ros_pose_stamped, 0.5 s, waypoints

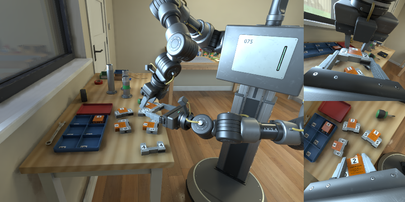R 540 -307 122, 0 -47 -88, -100 1 0, 45. L 540 -253 114, 0 -100 -6, -100 0 -1, 89. Camera 1023 125 445, -69 -58 -43, -65 76 3
right_pose: {position: {x: 0.5402, y: -0.3074, z: 0.1220}, orientation: {x: 0.683, y: -0.689, z: 0.171, w: 0.171}}
right_gripper: {position: 0.0447}
left_pose: {position: {x: 0.5404, y: -0.2527, z: 0.1143}, orientation: {x: 0.511, y: -0.517, z: 0.486, w: 0.485}}
left_gripper: {position: 0.0891}

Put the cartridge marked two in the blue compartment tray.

right_pose: {position: {x: 0.5396, y: -0.3302, z: 0.1226}, orientation: {x: 0.684, y: -0.688, z: 0.170, w: 0.172}}
right_gripper: {position: 0.0347}
left_pose: {position: {x: 0.5412, y: -0.2484, z: 0.1140}, orientation: {x: 0.513, y: -0.515, z: 0.487, w: 0.484}}
left_gripper: {position: 0.0792}
